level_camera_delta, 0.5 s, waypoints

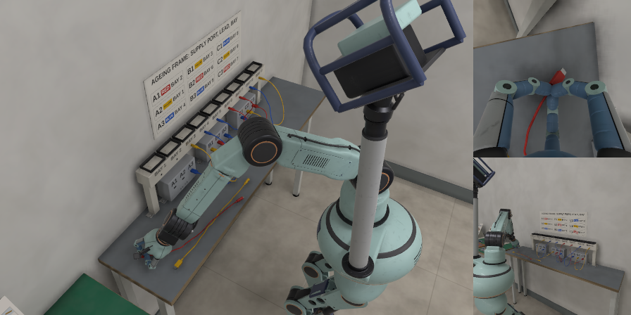R -300 1150 738, -53 84 12, -21 -27 94, 0, tips 0 -9 132, 5 3 131, -8 6 132. Base. Camera 1178, 0 69 72, 100 0 0

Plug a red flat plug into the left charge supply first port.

R515468524500505503499t500510494i489493492m513492490
